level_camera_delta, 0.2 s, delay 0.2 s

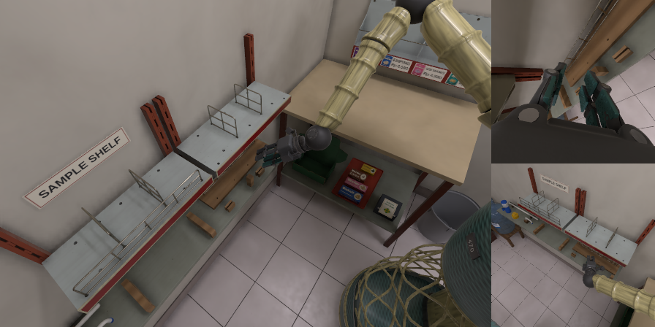R 22 771 631, -79 60 15, 59 80 -13, 35. Base. Camera 951, -5 79 62, 100 6 0

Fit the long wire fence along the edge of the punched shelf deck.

R441545536500529499500 B500500500
